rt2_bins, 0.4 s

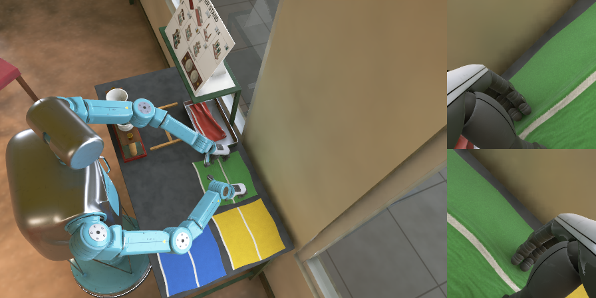R 635 -126 15, 2 0 -100, 100 0 2, 45, tips 15 4 124, 21 64 126, 4 65 125. L 642 70 15, 0 0 -100, -100 0 0, 42, tips 15 -9 125, 21 -65 125, 4 -67 125. Base. Camera 203 -610 1500, 28 42 -86, 92 -39 10

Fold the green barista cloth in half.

0 132 128 128 128 128 128 193 128 128 128 128 122 128 128 123 128 131 128 127 128 130 126 171 128 128 128 128 134 128 128 134 128 128 128 128
